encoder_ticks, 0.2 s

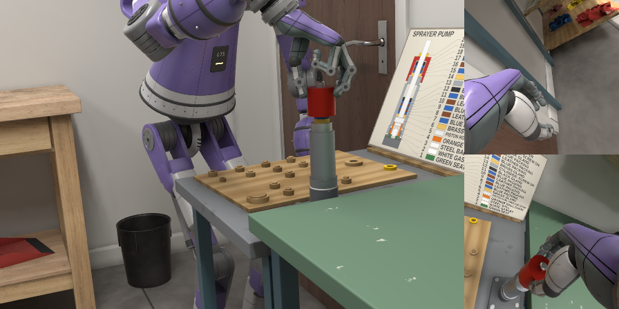R joints 91 35 -37 61 75 -80 -35, 650 -247 991, -1 1 -100, 68 73 0, 40, tips 15 19 124, 24 74 126, 6 73 125, -10 43 55. L joints 17 30 -59 47 -91 -26 151, 197 276 435, 0 0 -100, -100 1 0, 34, tips 15 -22 124, 21 -72 125, 4 -71 126, -12 -72 122. Torso joints 430. Base. Camera 1365 -990 1121, -78 59 -22, 62 78 -7
3089,2449,1623,2740,2901,1134,1646,40,15,19,124,24,74,126,6,73,125,-10,43,55,2244,2388,1377,2586,1008,1755,3770,34,15,-22,124,21,-72,125,4,-71,126,-12,-72,122,430,0,0,2048

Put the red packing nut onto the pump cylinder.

3083,2449,1624,2740,2899,1140,1643,25,16,37,120,23,65,124,6,65,123,-10,43,55,2244,2388,1377,2586,1008,1755,3771,34,15,-22,125,21,-71,125,4,-72,126,-12,-73,122,430,0,0,2048
